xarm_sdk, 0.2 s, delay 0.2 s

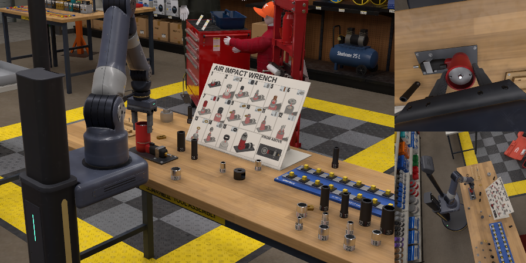R 378 187 100, 0 0 -100, -19 98 0, 59. Base. Camera -1033 -1459 833, 68 65 -33, 69 -72 0
arm.set_servo_cartesian([377.6, 186.9, 100.2, -179.9, 0.0, -169.1])
arm.set_gripper_position(454)
base.move(0.0, 0.0, 0.0)

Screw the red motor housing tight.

arm.set_servo_cartesian([378.4, 187.4, 99.7, -180.0, 0.0, -169.1])
arm.set_gripper_position(570)
base.move(0.1, 0.2, 0.0)
